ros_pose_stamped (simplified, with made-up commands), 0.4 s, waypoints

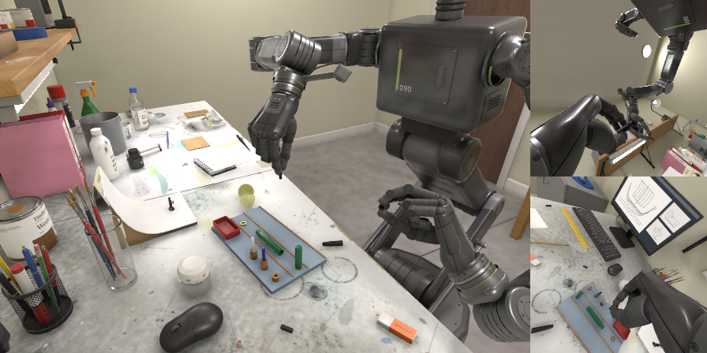R 555 13 215, -3 0 -100, 94 35 -2, 0, tips 15 38 124, 17 55 126, 7 44 67, -10 41 59, -21 41 53. L 477 211 191, 39 -92 -2, 36 17 -92, 6, tips 15 -35 124, 25 -56 125, 6 -56 125, -11 -43 56, -22 -42 51. Base. Camera 898 478 511, -48 -73 -48, -82 57 -4
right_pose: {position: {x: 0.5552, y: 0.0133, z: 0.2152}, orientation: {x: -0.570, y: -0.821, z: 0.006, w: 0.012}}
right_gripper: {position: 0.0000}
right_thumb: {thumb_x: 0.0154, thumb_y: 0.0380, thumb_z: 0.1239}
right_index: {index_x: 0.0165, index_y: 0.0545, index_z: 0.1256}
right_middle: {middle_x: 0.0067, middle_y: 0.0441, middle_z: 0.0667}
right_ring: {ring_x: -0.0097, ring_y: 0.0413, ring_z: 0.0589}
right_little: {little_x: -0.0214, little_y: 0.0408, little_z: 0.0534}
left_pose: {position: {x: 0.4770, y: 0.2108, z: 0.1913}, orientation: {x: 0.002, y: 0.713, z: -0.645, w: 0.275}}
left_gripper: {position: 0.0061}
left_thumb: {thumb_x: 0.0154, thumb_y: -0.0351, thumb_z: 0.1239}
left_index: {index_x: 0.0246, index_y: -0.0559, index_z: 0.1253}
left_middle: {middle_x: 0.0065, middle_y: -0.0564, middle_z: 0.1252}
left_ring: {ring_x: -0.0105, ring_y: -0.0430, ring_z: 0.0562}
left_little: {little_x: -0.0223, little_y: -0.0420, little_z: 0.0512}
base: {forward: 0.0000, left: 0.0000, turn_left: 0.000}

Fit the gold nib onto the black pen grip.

right_pose: {position: {x: 0.5150, y: -0.0277, z: 0.2307}, orientation: {x: -0.540, y: -0.842, z: 0.009, w: 0.016}}
right_thumb: {thumb_x: 0.0159, thumb_y: 0.0423, thumb_z: 0.1227}
right_index: {index_x: 0.0173, index_y: 0.0502, index_z: 0.1240}
right_middle: {middle_x: 0.0066, middle_y: 0.0441, middle_z: 0.0666}
right_ring: {ring_x: -0.0099, ring_y: 0.0409, ring_z: 0.0592}
right_little: {little_x: -0.0210, little_y: 0.0408, little_z: 0.0534}
left_pose: {position: {x: 0.4720, y: 0.1211, z: 0.1741}, orientation: {x: 0.178, y: 0.692, z: -0.528, w: 0.459}}
left_gripper: {position: 0.0000}
left_thumb: {thumb_x: 0.0170, thumb_y: -0.0511, thumb_z: 0.1180}
left_index: {index_x: 0.0227, index_y: -0.0487, index_z: 0.1229}
left_middle: {middle_x: 0.0058, middle_y: -0.0489, middle_z: 0.1217}
left_ring: {ring_x: -0.0107, ring_y: -0.0431, ring_z: 0.0559}
left_little: {little_x: -0.0219, little_y: -0.0420, little_z: 0.0512}
base: {forward: 0.0000, left: 0.0001, turn_left: 0.000}
